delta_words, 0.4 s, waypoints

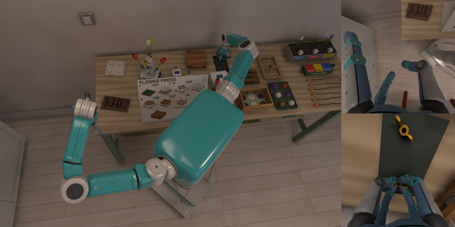R 435 1375 1162, 0 100 -1, -90 1 44, 9, tips 0 -10 123, 11 0 123, 0 12 123, -11 0 123. L -335 980 445, -25 94 21, 64 0 76, 24, tips 0 19 123, 94 0 110, 0 -18 123, -96 0 108. Base. Camera 1390, 4 89 45, 100 -4 0

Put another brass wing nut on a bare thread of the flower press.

R left 1 up 20 tipaway 0 close 9t500506497i491500496m500489495r510500495 L right 0 open 1t500499500i502500498m500499500r500500500 B500500500
